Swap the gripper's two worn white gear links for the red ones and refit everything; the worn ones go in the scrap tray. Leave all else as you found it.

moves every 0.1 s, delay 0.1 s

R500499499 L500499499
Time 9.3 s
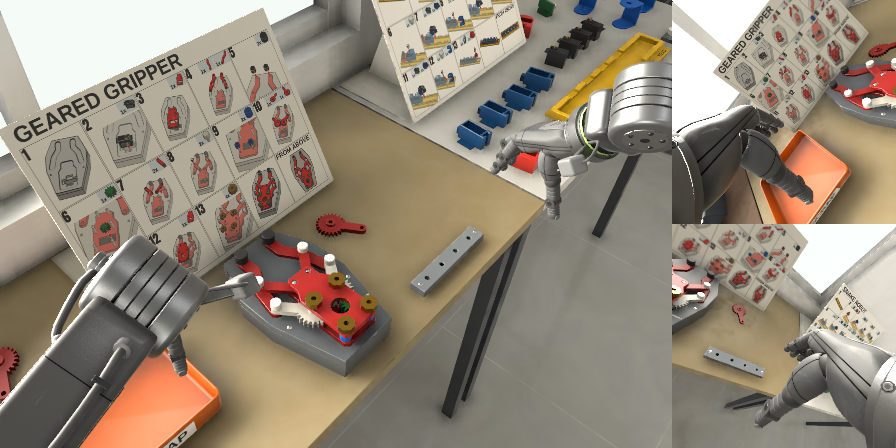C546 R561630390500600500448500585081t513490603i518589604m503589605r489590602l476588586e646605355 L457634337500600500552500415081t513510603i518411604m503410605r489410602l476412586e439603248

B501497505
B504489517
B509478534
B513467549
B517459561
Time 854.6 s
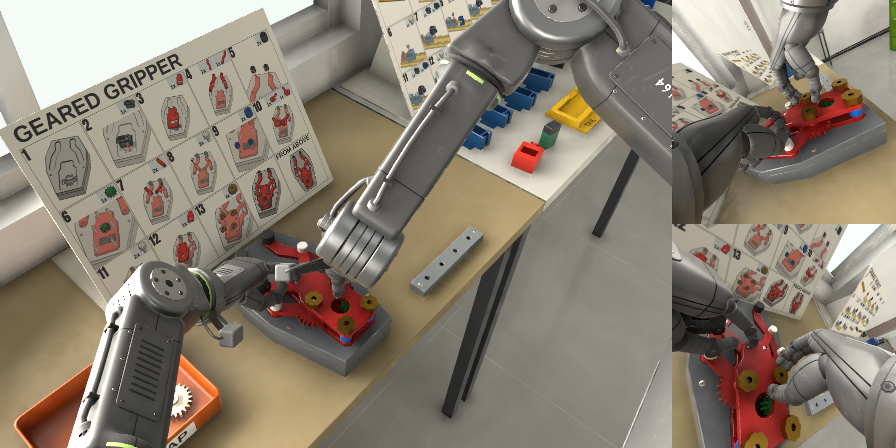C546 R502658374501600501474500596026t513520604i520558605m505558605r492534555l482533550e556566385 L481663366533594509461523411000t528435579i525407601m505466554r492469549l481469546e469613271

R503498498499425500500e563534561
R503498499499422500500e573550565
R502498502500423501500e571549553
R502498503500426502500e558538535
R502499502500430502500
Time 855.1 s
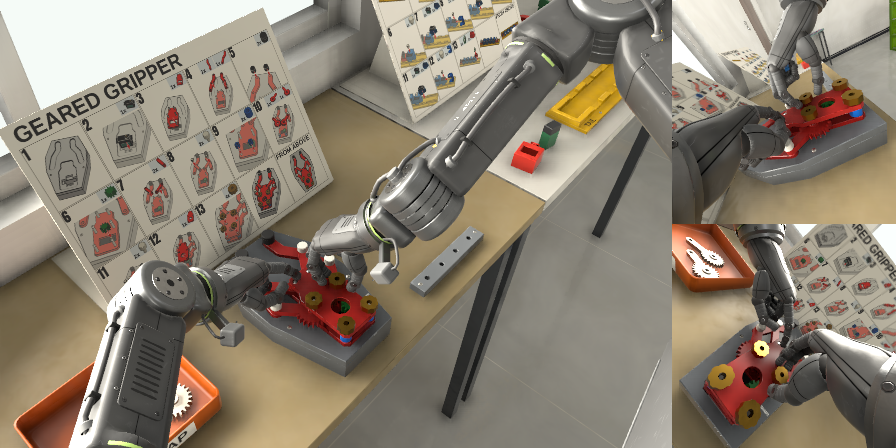C546 R503658374503600500403503526026t513520604i520558605m505559605r492534555l482533550e580580406 L481664366533594509461522411000t528435579i525405601m505466554r492469549l481469546e469613271

R500498502499437502500e521503507 Li499502501
R498497502499443503500e512513506
R497497501498448503500e510537510
R498498501498445502500
R500499501498438501500 Li499504502
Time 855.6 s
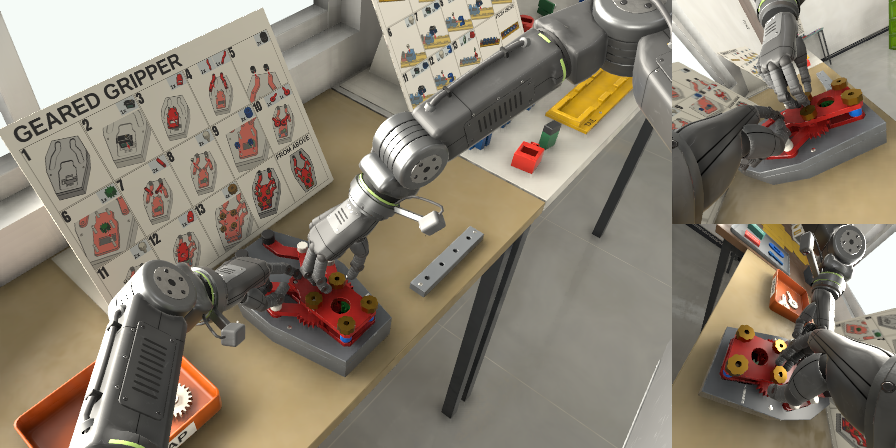C546 R503657374502600502420503440026t513520604i520558605m505559605r492534555l482533550e587588410 L481664366533594509461522411000t528435579i525405601m505466554r492469549l481469546e469613271

R500500500498430500500
R500500498498425500500 Li499505502
R500500497497427500500e449518483
R500500497497433500500e446498477 Li499505502e501500502
R500501497498440500500e443472470 Li498506502
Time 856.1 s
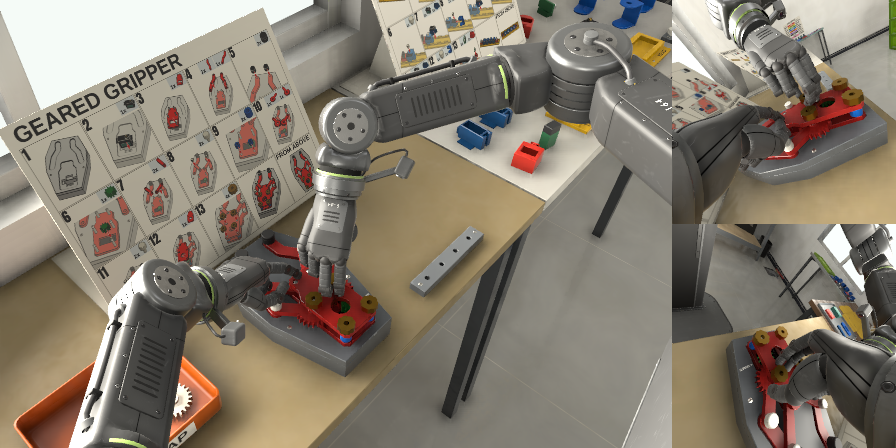C546 R503658374501600501495501400026t513520604i520558605m505558605r492534555l482533550e572600406 L481664366533594509461522411000t528435579i525405601m505466554r492469549l482469546e469613271

R500500499500454500500e452462470
R500499501501472500500 Li499505502
Ri500501500
hold
hold
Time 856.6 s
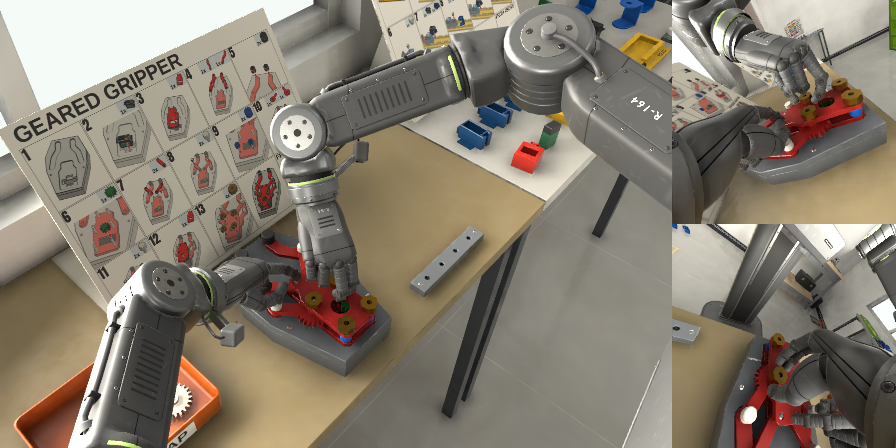C546 R502658374500600500536500407026t513520604i520558605m505558605r492534555l482533550e561590399 L481664366533594509461522411000t528435579i524406601m505466554r492469549l482469546e469613271

hold
Li499505502
Rt500503500i500497500m500497500 Li499505502
R501501500t500505500i500495500m500496500e497499498
Rt500505500m500496500 Li500501500
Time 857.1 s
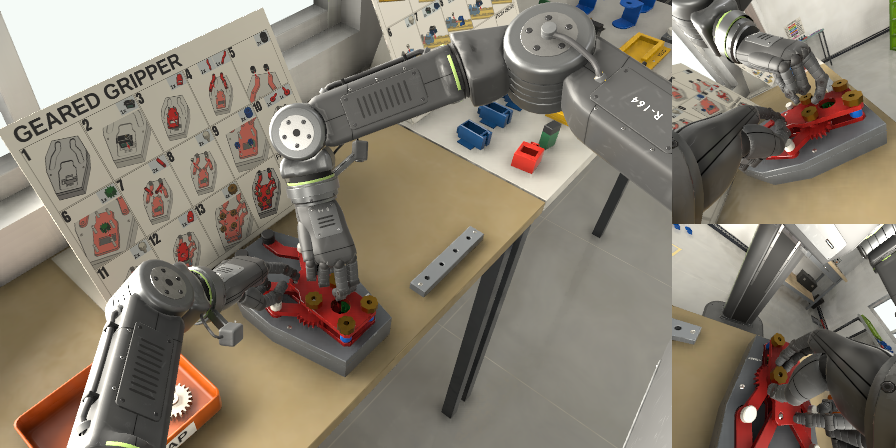C546 R502658374500600501536500407021t513522604i520556605m505556605r492534555l482533550e560590399 L481663366533594510461523411000t528435579i524408602m505466554r492469550l481469546e469613271

R501501500t500504500i500495500m500496500
Rt500505500m500495500 Li499500500
R501501500500502500500t500506498i499497499m500498499 Li500500501
R501501500500505500500t501515496i498493498m500493498r500500498l501500499
R501501500500510500500t500503499i499498499m500498499r500500501l500499500
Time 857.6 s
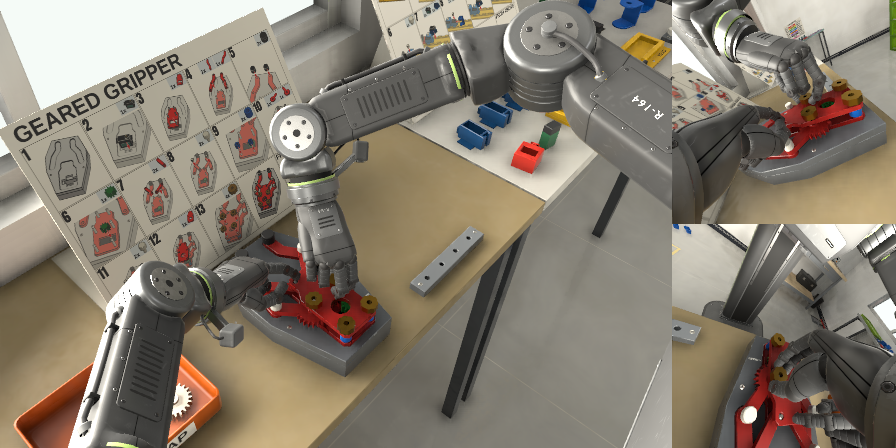C546 R502658374501600500534500406013t513527604i520552605m505553605r492534555l482533549e561590399 L481663366533594509461523411000t528435579i525406602m505466554r492469549l481469546e469613271

R501501500500517500500t500509498i499495499m500495499r500500499l500500499 Li500501500
R501501500500533500500t501516495i499493498m500493498r500500498l500500498 Li499502500
R501501501500548501500t501519493i498491497m500492496e540508523
R501501500500559501500t502520492i498491497m500492496r500500498l501501498e549508525
R501500500500564501500i498491497r500500498l501501498 Li500502501
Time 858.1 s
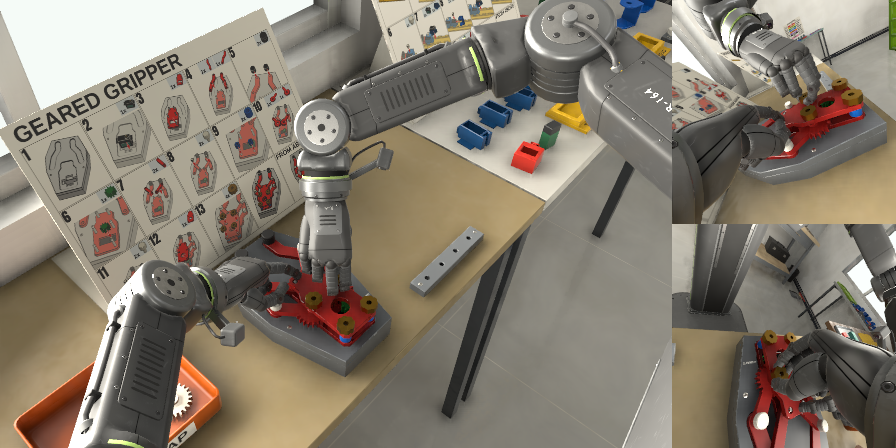C546 R502658374501600501488502401007t512530603i520549604m505550604r492534552l482533547e572590405 L481664366533594509461522411000t528435579i525406601m505466554r492469549l481469546e469613271

R501500499500565501500m500492497r500500498
R501500499499563501500t503518493r500500498l500500498e533477507
R500499499499556502500r500500498e521474501 Li499503502
R500499499499547502500t503518493m499491497r500500498l500500498
R499499499499541502500r500501498
